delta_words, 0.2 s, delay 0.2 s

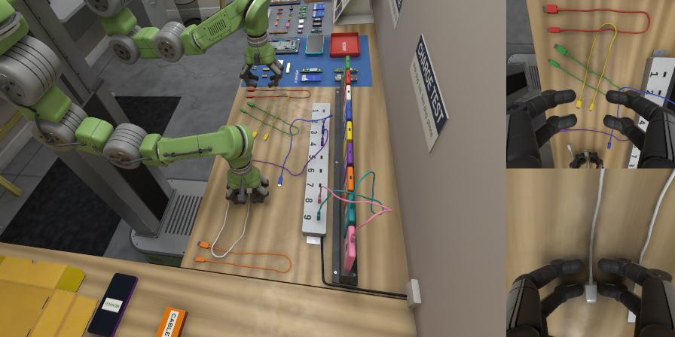R -116 759 480, 0 100 -2, -100 0 0, 17, tips 18 -16 130, 18 17 130, -18 17 130, -18 -17 130. L -47 597 822, 0 100 1, 98 0 -19, 36, tips 19 26 131, 18 -26 131, -18 -26 131, -18 26 131. Base. Camera 756, -11 78 61, 99 14 0

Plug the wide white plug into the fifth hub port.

R left 1 down 2 tipaway 0 close 12t500505500i500492500m500497501r500503501 L right 0 close 1t500500500i500500500m500500500r500500500 B500500500
